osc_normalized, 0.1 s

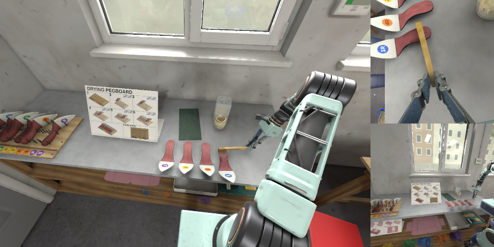R 490 -169 46, -23 42 -88, 97 9 -22, 13. Base. Head 6 49. Camera -2 142 762, 66 7 -75, 10 -99 0

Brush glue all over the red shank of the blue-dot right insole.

[0.054, -0.001, -0.011, -0.007, 0.020, 0.002, 0.87, 0.000, 0.000, 0.000, 0.000, 0.000]
